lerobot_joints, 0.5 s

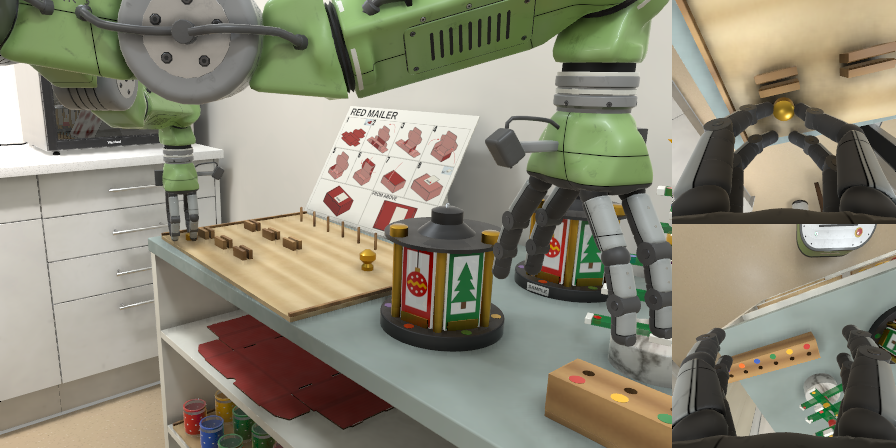R joints 18 -17 85 38 130 135 21, 483 -331 176, 0 0 -100, 0 100 0, 126, tips 18 -74 147, 18 74 147, -18 74 147, -18 -74 147. L joints 63 -32 82 35 32 -101 59, 243 521 24, 0 0 -100, 2 -100 0, 21, tips 19 18 146, 18 -19 146, -18 -14 145, -18 14 145. Torso joints 820. Base. Camera 135 -702 353, 33 91 -25, 94 -34 1
{"right_j1.pos": 18.4, "right_j2.pos": -16.9, "right_j3.pos": 85.4, "right_j4.pos": 37.6, "right_j5.pos": 129.7, "right_j6.pos": 134.9, "right_j7.pos": 21.3, "right_grip.pos": 100, "right_thumb_x.pos": 18.4, "right_thumb_y.pos": -73.8, "right_thumb_z.pos": 146.7, "right_index_x.pos": 18.4, "right_index_y.pos": 73.7, "right_index_z.pos": 146.7, "right_middle_x.pos": -18.4, "right_middle_y.pos": 73.7, "right_middle_z.pos": 146.7, "right_ring_x.pos": -18.4, "right_ring_y.pos": -73.7, "right_ring_z.pos": 146.7, "left_j1.pos": 63.5, "left_j2.pos": -32.4, "left_j3.pos": 81.8, "left_j4.pos": 34.8, "left_j5.pos": 31.6, "left_j6.pos": -101.3, "left_j7.pos": 59.0, "left_grip.pos": 17, "left_thumb_x.pos": 18.5, "left_thumb_y.pos": 17.8, "left_thumb_z.pos": 146.0, "left_index_x.pos": 18.4, "left_index_y.pos": -19.0, "left_index_z.pos": 146.1, "left_middle_x.pos": -18.4, "left_middle_y.pos": -14.0, "left_middle_z.pos": 144.6, "left_ring_x.pos": -18.4, "left_ring_y.pos": 13.6, "left_ring_z.pos": 144.7, "t1.pos": 820.1, "forward.pos": 0.0, "left.pos": 0.0, "turn_left.pos": 0.0}

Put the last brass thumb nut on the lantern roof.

{"right_j1.pos": 18.4, "right_j2.pos": -16.9, "right_j3.pos": 85.4, "right_j4.pos": 37.6, "right_j5.pos": 129.7, "right_j6.pos": 134.9, "right_j7.pos": 21.3, "right_grip.pos": 100, "right_thumb_x.pos": 18.4, "right_thumb_y.pos": -73.8, "right_thumb_z.pos": 146.7, "right_index_x.pos": 18.4, "right_index_y.pos": 73.6, "right_index_z.pos": 146.7, "right_middle_x.pos": -18.4, "right_middle_y.pos": 73.6, "right_middle_z.pos": 146.7, "right_ring_x.pos": -18.4, "right_ring_y.pos": -73.6, "right_ring_z.pos": 146.7, "left_j1.pos": 65.4, "left_j2.pos": -30.8, "left_j3.pos": 81.1, "left_j4.pos": 34.1, "left_j5.pos": 31.7, "left_j6.pos": -101.6, "left_j7.pos": 57.3, "left_grip.pos": 5, "left_thumb_x.pos": 18.5, "left_thumb_y.pos": 12.8, "left_thumb_z.pos": 145.0, "left_index_x.pos": 18.4, "left_index_y.pos": -12.0, "left_index_z.pos": 144.1, "left_middle_x.pos": -18.4, "left_middle_y.pos": -11.2, "left_middle_z.pos": 144.0, "left_ring_x.pos": -18.4, "left_ring_y.pos": 11.6, "left_ring_z.pos": 144.7, "t1.pos": 820.1, "forward.pos": 0.0, "left.pos": -0.1, "turn_left.pos": 0.0}
